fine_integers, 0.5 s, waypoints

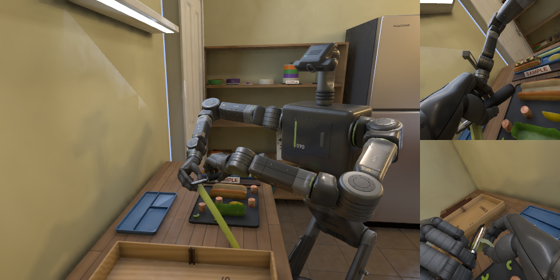R 480 -192 999, 6 87 -49, 100 -8 -1, 7, tips 15 33 124, 24 55 125, 7 55 126, -10 43 56, -22 42 51. L 401 -172 1026, -10 -50 -86, 16 84 -51, 19, tips 17 -29 124, 21 -65 126, 4 -63 125, -12 -61 122, -24 -49 104. Base. Camera 967 535 1404, -58 -77 -26, -79 61 -2
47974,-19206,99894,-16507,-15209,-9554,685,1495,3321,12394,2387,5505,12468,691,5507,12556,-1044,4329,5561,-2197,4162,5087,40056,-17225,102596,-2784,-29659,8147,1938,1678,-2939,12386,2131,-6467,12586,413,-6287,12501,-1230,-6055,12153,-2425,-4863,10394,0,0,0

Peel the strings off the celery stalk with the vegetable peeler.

47985,-19181,99964,-16507,-15213,-9560,0,1737,4843,11892,2236,4790,12190,601,4734,12153,-1067,4363,5538,-2153,4158,5085,40065,-17346,102273,-2749,-29623,8029,488,1682,-5791,11287,2013,-4986,12144,403,-5568,12214,-1244,-5641,12073,-2421,-4869,10392,13,-2,4
